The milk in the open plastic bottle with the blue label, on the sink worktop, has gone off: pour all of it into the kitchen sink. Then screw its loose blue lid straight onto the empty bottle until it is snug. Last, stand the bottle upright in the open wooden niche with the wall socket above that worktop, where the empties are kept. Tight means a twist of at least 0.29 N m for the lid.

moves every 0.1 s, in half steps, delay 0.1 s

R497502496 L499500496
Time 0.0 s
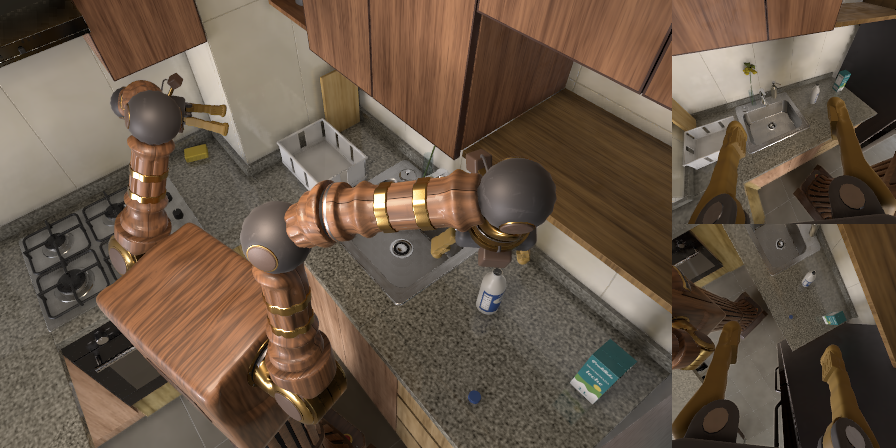C552 R537646347503594535599502487100e465625337 L417685478591540513525474407100e403631410

R497500496 L495502497
R497510495e531516520 L495510497e513524526
R497522496e531530520 L495522497e513538524
R497538496e533546520 L495536497e513554524
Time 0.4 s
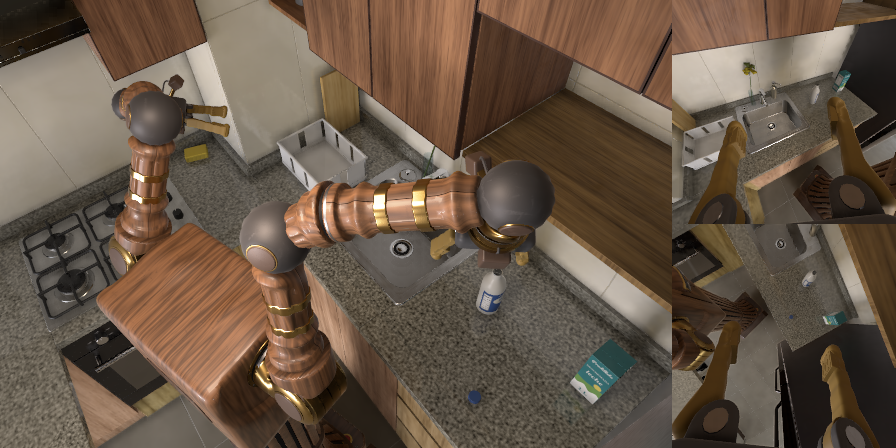C552 R537647347503594535599502487100e464625337 L417686478591540513525474407100e403631410

R497548496e531554520 L495548497e513562526
R497560496e527558523 L495560497e514566530
R497560496e527558523 L495562497e514566530
R497556496e529558521 L495556497e514566528
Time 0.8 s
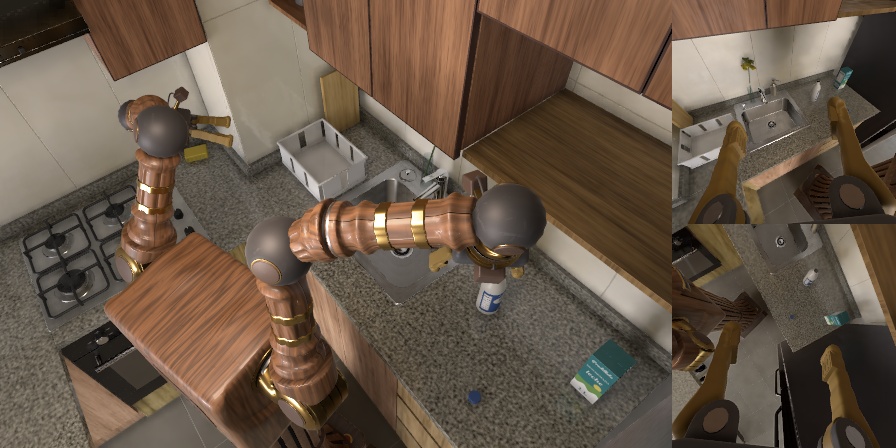C552 R537656347503594535599502487100e464633337 L417695478591540513525474407100e403639411

R497550496e531556520 L495550497e513564524
R497550496e531556520 L495550497e513564524
R497552495e529556521 L497550496e513564524
R497552496e529556521 L495552497e513564526
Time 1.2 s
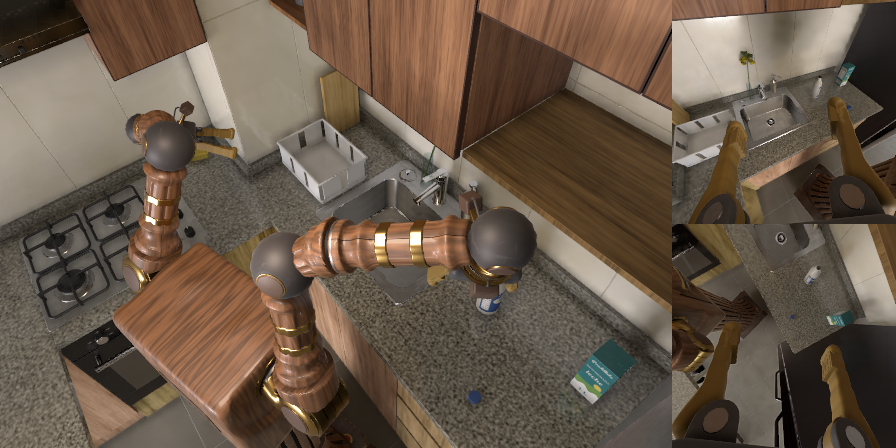C552 R537665347503594535599502487100e464642338 L417705478591540513525474407100e403648411

R497548496e530556518 L495550497e513564524
R499548496e530556518 L495550497e513564524
R499550496e530556518 L495548497e513564524
R497550496e528556519 L497548496e513564524
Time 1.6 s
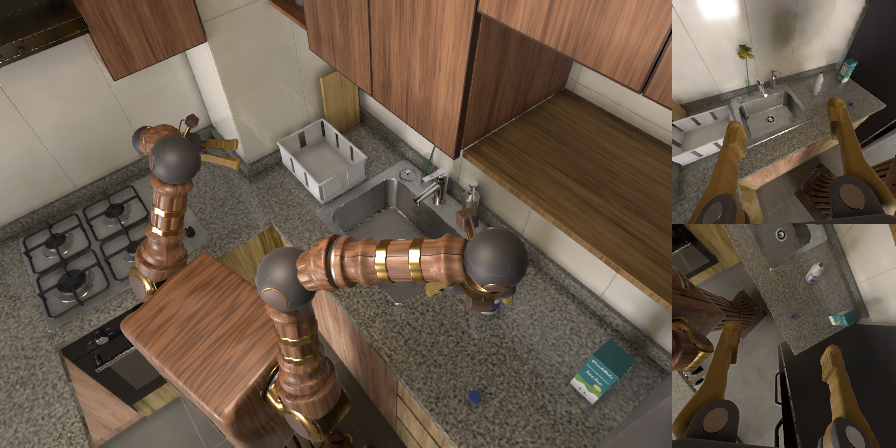C552 R537674347503594535599502487100e464651338 L417714478591540513525474407100e403657411

R497548496e528556519 L495548497e513564522
R497548496e530556518 L495548497e513564522
R497548496e530556518 L495550497e513564524
R497550496e529556521 L497550496e513564524
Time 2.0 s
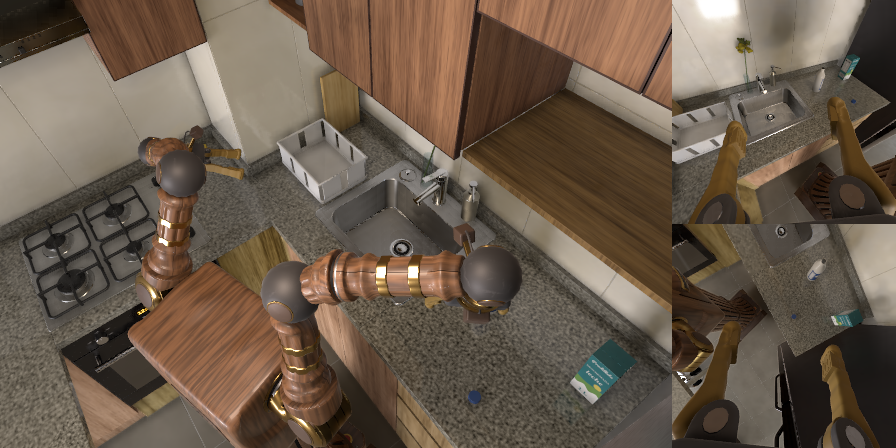C552 R537683347503594535599502487100e464660338 L417723478591540513525474407100e403666411

R497548496e528556519 L497548496e513562524
R497542496e530554518 L498542498e512562520
R497530496e534550516 L496530499e511554516
R497516496 L495516497e512538518
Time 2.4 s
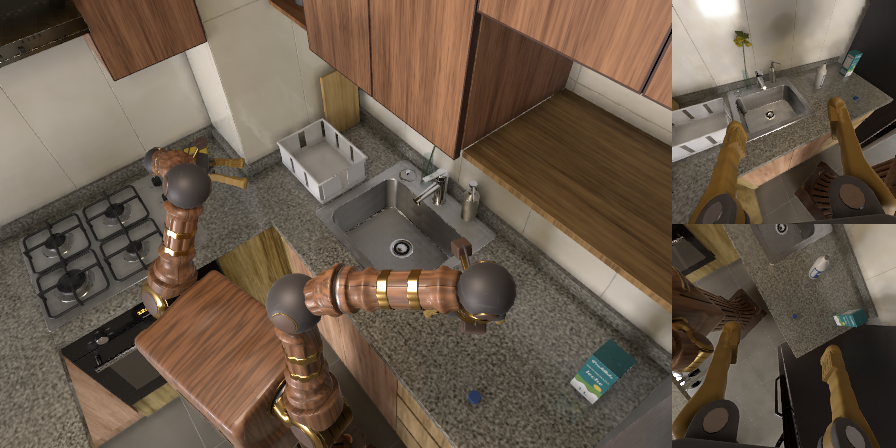C552 R537692347503594535599502487100e464669338 L417731478591540513525474407100e403675411

Le512524520
hold
hold
R499502496
R501504496
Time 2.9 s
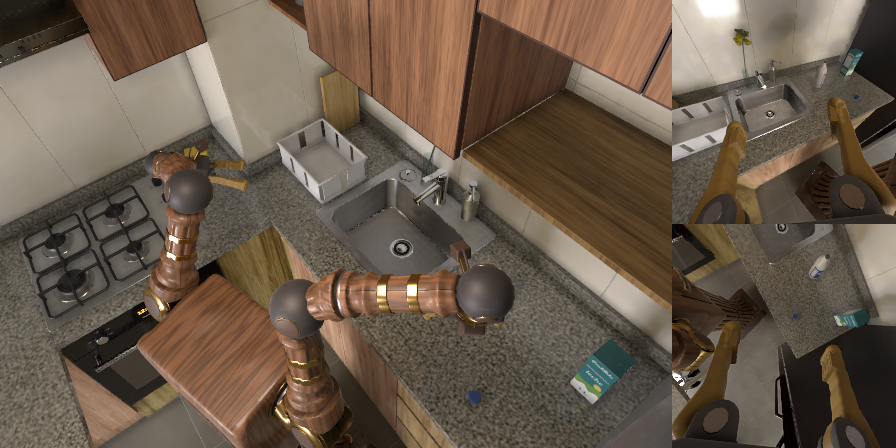C552 R537693347503594535599502487100e465672337 L417733478591540513525474407100e403679411

R511512494500502500500
R525526495500506502500e542504514
R544544493503510504500e553504510
R562566494503512504500e562504506
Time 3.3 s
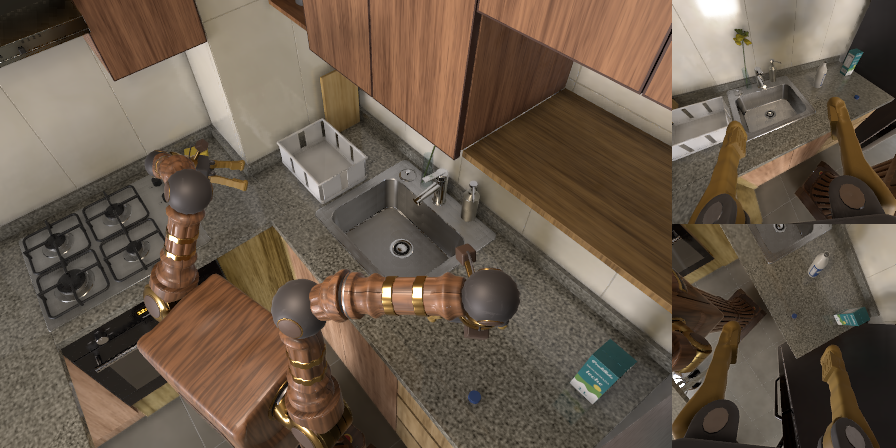C552 R540696347503594535599503485100e466672337 L417733478591540513525474407100e403679411

R576586493503516504500e572506504
R586608493501520504500e582508500
R591628494501522506500e591512498
R591650496501524506500e599516494
